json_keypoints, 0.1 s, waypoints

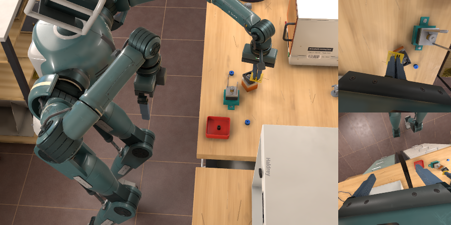R 320 -206 372, 0 0 -100, 0 100 0, 110. L 591 192 74, 0 0 -100, -99 11 0, 3. Base. Camera 586 -1044 1448, -15 59 -79, 98 20 -4
{"right": {"points": [319.8, -206.6, 492.4, 319.7, -271.3, 372.2, 319.8, -141.3, 372.5]}, "left": {"points": [591.0, 191.7, 193.8, 579.9, 193.5, 73.8, 602.5, 191.0, 73.8]}, "base": [0.0, 0.0, 0.000]}

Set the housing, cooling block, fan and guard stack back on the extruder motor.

{"right": {"points": [319.5, -206.9, 492.3, 319.5, -271.5, 372.2, 319.6, -141.5, 372.5]}, "left": {"points": [588.4, 192.7, 197.3, 578.6, 193.4, 77.3, 598.6, 193.2, 77.3]}, "base": [-0.6, 0.0, 0.000]}
